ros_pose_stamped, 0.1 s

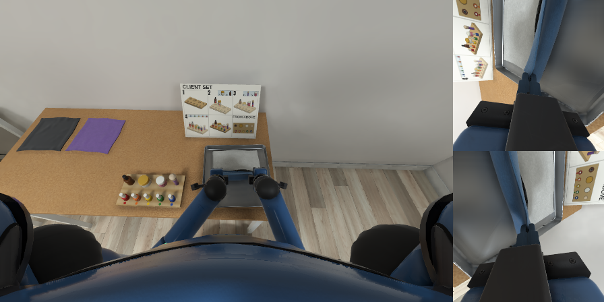R 429 -136 94, 60 1 -80, 80 1 60, 4. L 427 40 95, 60 1 -80, -80 -2 -60, 5. Base. Head 0 58. Camera 99 0 827, 53 0 -85, 0 -100 0
right_pose: {position: {x: 0.4288, y: -0.1361, z: 0.0940}, orientation: {x: 0.666, y: 0.676, z: 0.225, w: 0.222}}
right_gripper: {position: 0.0045}
left_pose: {position: {x: 0.4266, y: 0.0402, z: 0.0947}, orientation: {x: -0.677, y: 0.664, z: -0.222, w: 0.226}}
left_gripper: {position: 0.0046}
base: {forward: 0.0000, left: 0.0000, turn_left: 0.000}
head: {pan: 0.000, tilt: 1.011}

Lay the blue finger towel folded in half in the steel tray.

right_pose: {position: {x: 0.4146, y: -0.1362, z: 0.0816}, orientation: {x: 0.663, y: 0.673, z: 0.233, w: 0.230}}
right_gripper: {position: 0.0000}
left_pose: {position: {x: 0.4125, y: 0.0402, z: 0.0822}, orientation: {x: -0.674, y: 0.661, z: -0.231, w: 0.235}}
left_gripper: {position: 0.0000}
head: {pan: -0.001, tilt: 1.011}
